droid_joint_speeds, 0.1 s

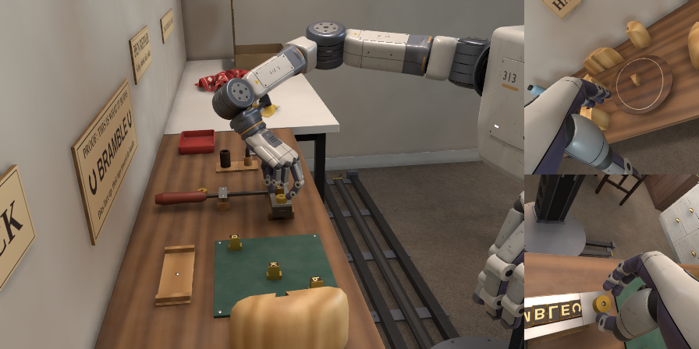R joints 97 41 -110 76 -44 85 75, 530 -216 80, 0 0 -100, -67 74 0, 31, tips 15 24 124, 24 69 125, 7 70 125, -10 40 63, -21 40 57. L joints 55 72 -18 113 74 -97 28, 490 400 271, 0 0 -100, -100 0 0, 96, tips 15 12 123, 21 -106 124, 4 -106 125, -13 -107 122, -28 -104 102. Torso joints 594. Base. Camera 818 654 539, -25 -87 -42, -96 29 -3

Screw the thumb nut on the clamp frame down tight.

[0.03, -0.55, -0.11, -0.27, -0.50, 0.84, -1.54, 0.68, 0.000, 0.000, 0.000, 0.000, 0.000, 0.000, 0.000, 0.000, 0.000, 0.001, -0.001, 0.009, -0.003, 0.004, 0.023, 0.00, -0.01, -0.01, -0.01, -0.01, 0.00, 0.00, 0.00, 0.000, 0.000, 0.000, 0.000, 0.000, 0.000, 0.000, 0.000, 0.000, 0.000, 0.000, 0.000, 0.000, 0.000, 0.000, 0.000, 0.000, 0.000, 0.00]
